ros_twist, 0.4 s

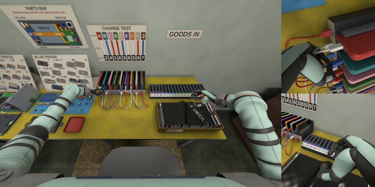R 377 -281 1015, 2 57 -82, 100 -4 0, 14, tips 14 21 90, 14 58 92, 5 37 63. L 570 277 892, 57 -82 -4, 8 0 100, 0, tips 14 -32 90, 15 -48 91, 5 -36 62. Base. Head 0 49. Camera 93 -1 1442, 62 0 -78, 0 -100 0

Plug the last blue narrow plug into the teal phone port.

right_twist: {linear: {x: 0.000, y: 0.000, z: 0.000}, angular: {x: 0.00, y: 0.00, z: 0.00}}
right_gripper: {position: 0.014}
right_thumb: {thumb_x: 0.000, thumb_y: 0.000, thumb_z: 0.000}
right_index: {index_x: 0.000, index_y: 0.000, index_z: 0.000}
right_middle: {middle_x: 0.000, middle_y: 0.000, middle_z: 0.000}
left_twist: {linear: {x: 0.004, y: 0.001, z: -0.001}, angular: {x: 0.00, y: 0.00, z: 0.00}}
left_gripper: {position: 0.000}
left_thumb: {thumb_x: 0.002, thumb_y: 0.000, thumb_z: 0.000}
left_index: {index_x: 0.000, index_y: 0.000, index_z: 0.000}
left_middle: {middle_x: 0.000, middle_y: 0.000, middle_z: 0.000}
cmd_vel: {linear: {x: 0.000, y: 0.000}, angular: {z: 0.000}}
head: {pan: 0.00, tilt: 0.00}
